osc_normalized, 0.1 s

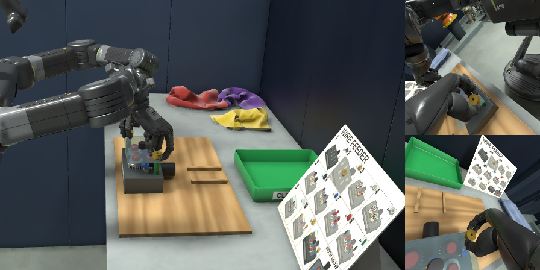R 514 -45 125, 0 1 -100, 79 -61 -1, 20, tips 15 28 124, 24 63 126, 6 64 125, -10 43 56, -22 42 51. L 443 116 124, 0 0 -100, 31 95 0, 20, tips 17 -29 124, 25 -63 125, 6 -64 125, -10 -41 57, -22 -42 51. Base. Camera 340 -1445 762, 19 91 -38, 98 -18 8

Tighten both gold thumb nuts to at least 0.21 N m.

[-0.003, 0.002, 0.000, -0.004, -0.001, -0.210, 0.90, 0.000, 0.009, -0.002, 0.000, 0.000, 0.000, 0.000, 0.000, 0.000, 0.000, 0.000, 0.000, 0.000, 0.000, 0.000, 0.000, 0.000, 0.000, -0.003, -0.004, -0.221, 0.90, 0.000, 0.000, 0.000, 0.000, 0.000, 0.000, 0.000, 0.000, 0.000, 0.000, 0.000, 0.000, 0.000, 0.000, 0.000, 0.000, 0.000, 0.000]
